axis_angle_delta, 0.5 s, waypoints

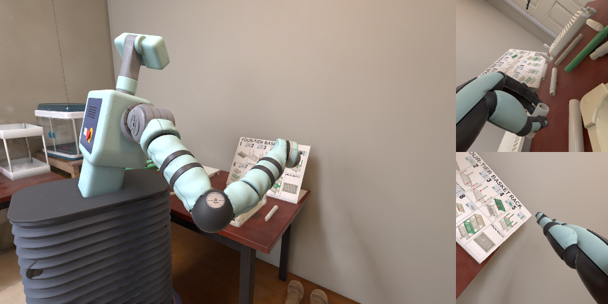R 548 -410 848, 46 16 -87, 83 28 49, 25, tips 47 87 62, 22 120 82, 4 129 86. L 415 289 678, 38 -28 -88, -51 73 -46, 12, tips 13 -25 104, 20 -50 106, 5 -49 106. Base. Camera -140 -850 1109, 63 74 -24, 77 -64 2

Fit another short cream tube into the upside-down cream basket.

right position: 0.0 0.0 0.0; rotation: -0.37 0.93 -0.02 0.1; gripper: 2.5; thumb: 0.0 0.0 0.0; middle: 0.0 -0.1 0.0
left position: -0.5 -7.2 0.6; rotation: -0.79 0.08 0.61 21.5; gripper: 0.0; thumb: 0.1 -1.1 -0.3; index: -0.1 0.7 -0.2; middle: 0.0 0.6 -0.3
base: 0.0 0.0 0.0
